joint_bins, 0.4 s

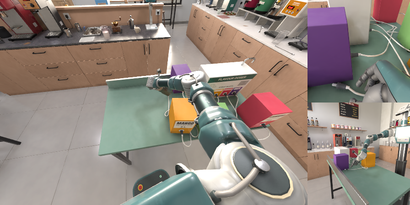R joints 73 31 -110 54 -125 85 2, 637 -386 62, 46 -35 -82, -67 -74 -6, 14, tips 15 26 124, 15 68 125, 7 44 74, -10 40 66, -21 39 59. Torso joints 839. Base. Camera 123 -34 692, 56 -24 -80, -40 -92 0

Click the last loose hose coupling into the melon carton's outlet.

111 113 128 80 130 106 111 1 129 139 125 130 118 125 128 128 127 128 129 127 128 128 128 128 128 128 128
